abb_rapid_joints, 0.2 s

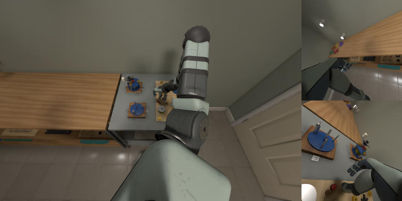R joints 142 52 -48 116 -36 13 -66, 333 -480 104, 0 0 -100, 100 -4 0, 28, tips 13 19 104, 20 60 105, 6 60 106, -8 34 55. L joints 151 49 52 106 67 -10 -37, 511 277 421, 0 0 -100, -100 0 0, 81, tips 13 10 103, 18 -89 104, 3 -89 105, -11 -90 102. Torso joints 811. Base. Head -54 55. Camera 96 -59 733, 33 -46 -82, -81 -59 0
T_ROB_R: MoveAbsJ [142.2,52.5,-47.9,115.7,-35.7,13.4,-66.4], vmax, fine, tool0;
T_ROB_R: g_MoveTo 28.1;
T_ROB_R: Set_thumb [12.8,18.9,104.4];
T_ROB_R: Set_index [19.8,59.8,105.3];
T_ROB_R: Set_middle [5.5,59.6,105.5];
T_ROB_R: Set_ring [-8.2,33.5,55.2];
T_ROB_L: MoveAbsJ [150.8,49.2,52.3,105.6,67.5,-9.8,-36.7], vmax, fine, tool0;
T_ROB_L: g_MoveTo 80.6;
T_ROB_L: Set_thumb [12.6,10.3,103.3];
T_ROB_L: Set_index [17.7,-89.0,104.3];
T_ROB_L: Set_middle [3.4,-89.5,105.3];
T_ROB_L: Set_ring [-10.6,-90.1,102.1];
Set_torso [811.0];
Set_base [0.0,0.0,0.0];
Set_head [-54.1,55.1];

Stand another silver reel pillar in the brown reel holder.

T_ROB_R: MoveAbsJ [141.4,57.3,-52.3,105.9,-39.3,5.9,-66.2], vmax, fine, tool0;
T_ROB_R: g_MoveTo 27.8;
T_ROB_R: Set_thumb [12.9,18.9,104.4];
T_ROB_R: Set_index [19.8,59.9,105.3];
T_ROB_R: Set_ring [-8.2,33.5,55.3];
T_ROB_L: MoveAbsJ [150.9,49.1,52.3,105.4,67.5,-9.8,-36.8], vmax, fine, tool0;
Set_base [-0.1,0.0,0.0];
